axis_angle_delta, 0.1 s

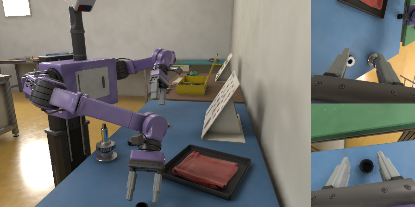R 673 -344 51, 28 -65 -71, -92 -39 0, 59. L 455 65 200, 23 -54 -81, -1 -83 55, 58. Base. Camera 1025 -782 466, -55 79 -27, 83 56 -2

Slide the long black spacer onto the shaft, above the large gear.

right position: -0.1 -0.1 -0.4; rotation: -0.28 -0.68 0.68 0.3
left position: 0.0 0.0 0.0
base: 0.0 0.0 0.0
